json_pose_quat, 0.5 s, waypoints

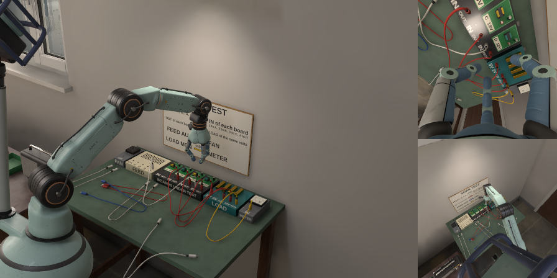R 595 -162 196, 1 0 -100, 53 -85 0, 46, tips 0 -21 146, 47 27 147, -16 9 146. Base. Camera -760 -1142 1131, 74 51 -45, 58 -81 3
{"arm": {"position": [0.595, -0.162, 0.196], "rotation": [0.001, 0.962, 0.274, 0.003], "gripper": 0.046, "thumb": [0.000, -0.021, 0.146], "index": [0.047, 0.027, 0.147], "middle": [-0.016, 0.009, 0.146]}, "base": [0.000, 0.000, 0.000]}

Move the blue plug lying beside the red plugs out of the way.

{"arm": {"position": [0.519, 0.018, 0.180], "rotation": [0.003, 0.904, 0.428, 0.003], "gripper": 0.047, "thumb": [0.000, -0.021, 0.147]}}
